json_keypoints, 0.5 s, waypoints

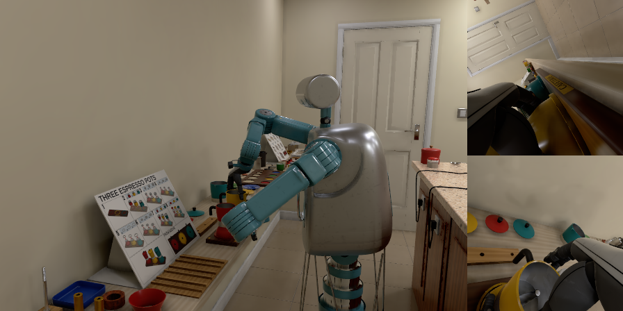R 439 -47 151, 0 0 -100, 66 -75 0, 96, tips 15 -9 124, 24 104 125, 6 103 125. L 436 -46 51, 90 -31 -32, 32 95 0, 68, tips 6 -7 124, 23 -93 126, 5 -86 125. Base. Camera -18 1403 551, 30 -94 -16, -95 -31 0
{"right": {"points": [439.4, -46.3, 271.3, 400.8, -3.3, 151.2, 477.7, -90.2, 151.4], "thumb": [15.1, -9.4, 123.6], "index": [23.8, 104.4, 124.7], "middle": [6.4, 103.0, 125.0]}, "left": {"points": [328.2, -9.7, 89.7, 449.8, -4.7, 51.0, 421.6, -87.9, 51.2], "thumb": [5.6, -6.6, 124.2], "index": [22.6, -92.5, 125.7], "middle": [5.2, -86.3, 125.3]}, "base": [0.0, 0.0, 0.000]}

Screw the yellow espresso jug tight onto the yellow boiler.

{"right": {"points": [438.1, -46.6, 269.8, 401.4, -16.8, 149.7, 474.6, -77.3, 149.9], "thumb": [15.3, -4.9, 124.6], "index": [23.8, 87.7, 125.9], "middle": [6.3, 91.4, 126.0]}, "left": {"points": [327.4, -7.6, 83.4, 446.1, -10.1, 43.2, 422.3, -78.9, 43.1], "thumb": [17.4, -42.8, 119.0], "index": [22.4, -73.8, 125.9], "middle": [5.8, -71.5, 123.2]}, "base": [-0.5, 0.1, 0.000]}
